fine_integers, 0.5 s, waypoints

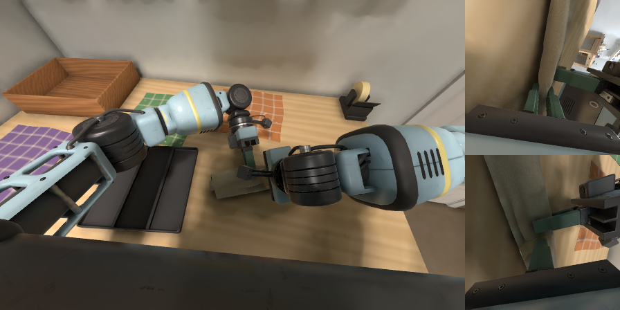R 432 -68 36, 49 14 -86, 82 25 51, 0. L 436 -27 22, -79 -28 -55, -52 -18 83, 15. Base. Head 5 55. Camera 208 6 431, 57 5 -82, 9 -100 0
43162,-6796,3590,16400,22094,6045,0,43577,-2731,2219,18314,-12933,-6969,1476,0,0,0,873,9605

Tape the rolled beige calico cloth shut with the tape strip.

42552,-6839,3970,16705,22539,5303,28,43570,-2722,2206,18312,-12932,-6972,1104,-15,0,0,868,9600
